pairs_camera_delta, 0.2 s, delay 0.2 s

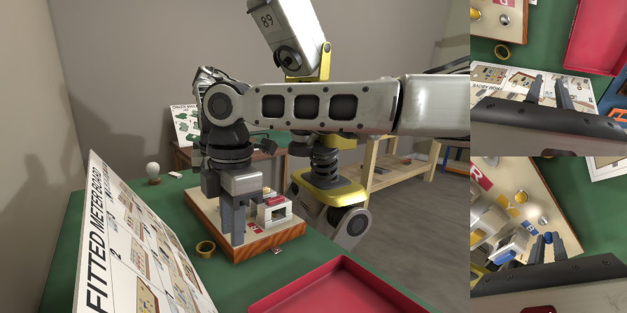R -60 93 656, -2 87 49, -99 7 -15, 17. L -5 126 382, 2 96 29, 45 25 -86, 27. Base. Camera 1183, -2 -96 -29

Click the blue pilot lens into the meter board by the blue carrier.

R: position x=+10 y=+26 z=-1 rotation rx=-0.6 ry=-0.2 rz=-0.3 grip=-17 | L: position x=+0 y=+0 z=+0 | base forward=+0 left=+0 turn_left=+0.0
